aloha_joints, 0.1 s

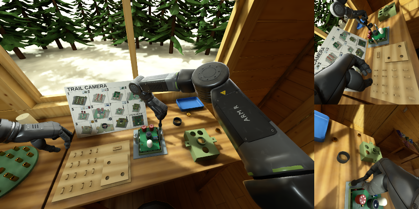R joints 104 6 -121 64 111 -107 172, 499 -127 114, 0 0 -100, -54 -84 0, 0, tips 17 38 123, 16 58 125, 7 45 63, -10 43 56, -22 42 51. L joints 93 83 -86 119 108 -60 -27, 379 290 172, 0 0 -100, -51 86 0, 13, tips 15 -33 125, 24 -61 126, 7 -61 126, -10 -41 66, -22 -39 59. Torso joints 295. Base. Camera 95 -16 567, 74 -17 -65, -22 -98 1
[1.615, 1.445, -1.500, 2.072, 1.883, -1.054, -0.477, 0.13, 0.015, -0.033, 0.125, 0.024, -0.061, 0.126, 0.007, -0.061, 0.126, -0.010, -0.041, 0.066, -0.022, -0.039, 0.059, 1.822, 0.110, -2.110, 1.116, 1.932, -1.862, 3.011, 0.00, 0.017, 0.038, 0.123, 0.016, 0.058, 0.125, 0.007, 0.045, 0.063, -0.010, 0.043, 0.056, -0.022, 0.042, 0.051, 0.295, 0.000, 0.000, 0.000]

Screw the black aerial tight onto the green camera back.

[1.615, 1.443, -1.500, 2.071, 1.882, -1.054, -0.476, 0.13, 0.015, -0.033, 0.125, 0.024, -0.061, 0.126, 0.007, -0.061, 0.126, -0.010, -0.041, 0.066, -0.021, -0.039, 0.059, 1.850, 0.130, -2.116, 1.225, 1.816, -1.813, 2.853, 0.00, 0.017, 0.038, 0.123, 0.016, 0.058, 0.125, 0.007, 0.045, 0.063, -0.010, 0.043, 0.056, -0.022, 0.042, 0.051, 0.295, 0.000, 0.000, 0.001]
